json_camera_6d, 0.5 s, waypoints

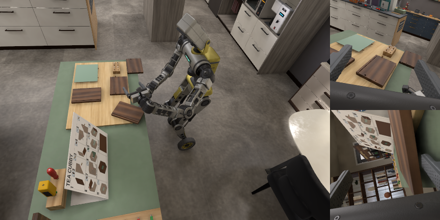R -194 -51 1433, -49 69 -54, -7 58 81, 110. L -208 -150 1241, -54 -64 55, 84 -35 41, 100. Base. Camera 2019, 11 -63 -77
{"right": {"position": [-0.194, -0.051, 1.433], "rotation": [-0.869, -0.435, 0.235, -0.073, 0.583, 0.809], "gripper": 0.110}, "left": {"position": [-0.208, -0.150, 1.241], "rotation": [0.070, -0.679, -0.731, 0.840, -0.355, 0.410], "gripper": 0.100}, "base": [0.000, 0.000, 0.000]}

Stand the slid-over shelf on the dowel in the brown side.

{"right": {"position": [-0.207, -0.033, 1.419], "rotation": [-0.869, -0.436, 0.235, -0.072, 0.581, 0.811], "gripper": 0.110}, "left": {"position": [-0.208, -0.149, 1.241], "rotation": [0.069, -0.678, -0.732, 0.841, -0.355, 0.409], "gripper": 0.100}, "base": [0.000, 0.000, 0.000]}
